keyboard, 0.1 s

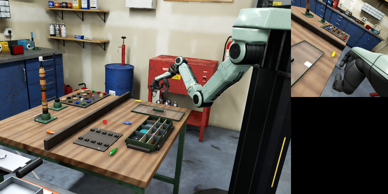R 122 492 1577, -6 99 -14, -94 -1 34, 15, tips 22 32 128, 24 81 131, 8 52 90, -13 48 79. Base. Camera 562, 2 32 95, 100 -5 0

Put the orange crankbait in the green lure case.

B 24 0 0.6
